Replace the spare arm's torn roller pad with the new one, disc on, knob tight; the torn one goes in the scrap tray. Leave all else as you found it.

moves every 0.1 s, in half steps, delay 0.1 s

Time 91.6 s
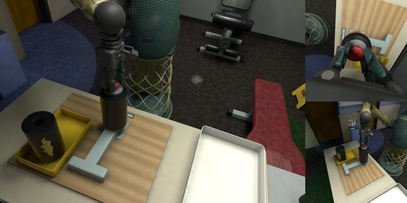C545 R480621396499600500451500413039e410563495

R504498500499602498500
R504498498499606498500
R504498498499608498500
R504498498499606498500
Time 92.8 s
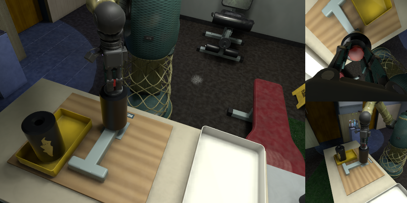C545 R479622396500600501477499597039e429544503

R504498498498608501500
R504498498498608501500e561468519
R504498500500608500500
R504498500500588500511
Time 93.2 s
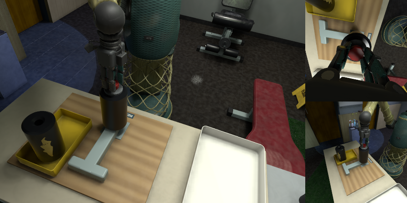C545 R479622396500600500554499584039e439537507

R504498500500546500500
hold
hold
hold
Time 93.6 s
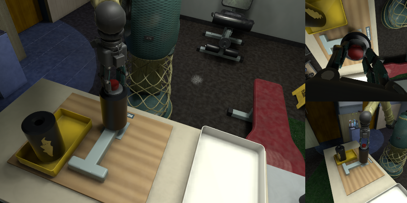C545 R480621396500600500577500564050e446535508

hold
R500500500498454501500
R500500500498410501500
R498502501500396500500e419540476
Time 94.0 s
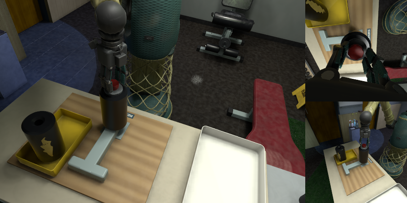C545 R480621396500600500560500580050e444535508

R500502500500396500500e400558468
R499500498500396500500
R499498498500394500500
R503498501500392500500
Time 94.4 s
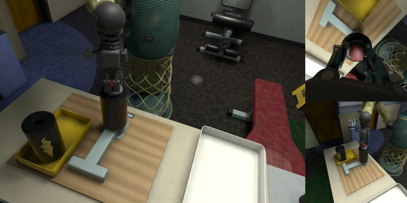C545 R480622396500600500486500599050e426545503

R503500501500392500500
R500502500500392500500
R498500501500394500500
R501500502500392500500
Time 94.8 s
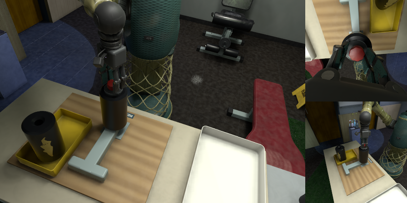C545 R480621396500600500418500558050e418553499

R501500502500392500500
R501502502500392500500
R501500502500394500500
R501498502498398501500e489518492
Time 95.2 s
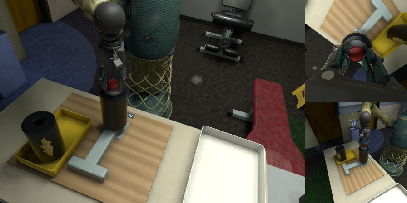C545 R480622396500600500402500481050e412560496

R500500500500404500500
R503500501500404500500
R500502500500400500500
R500502500500394500500
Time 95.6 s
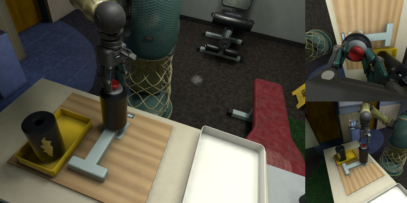C545 R480621396500600500440500420050e409565494

R500498500500394500500
R500500500500392500500
R500500500500392500500
R500502500498392501500
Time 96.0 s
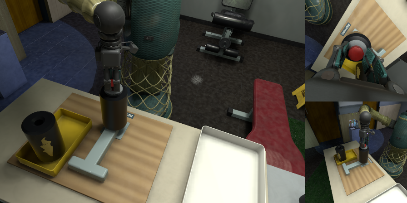C545 R480621396500600500517500401050e406572491

R501500502498392501500
R501500502501392502500
R500498500501396502500
R500500500500396500500
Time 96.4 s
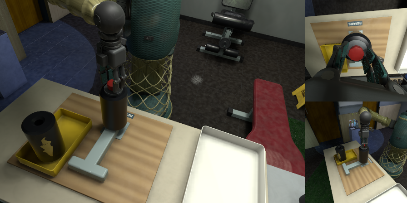C545 R480621396500600500582500443050e404578489

R500500500500396500500
R500500500500398500500
R502500499500398500500
R502500499500410500500
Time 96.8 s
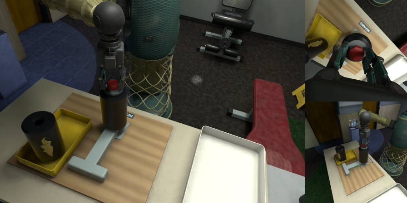C545 R480621396500600500599500517050e403582487

R500502500500448500500
hold
R501498502
R503498501498500501480
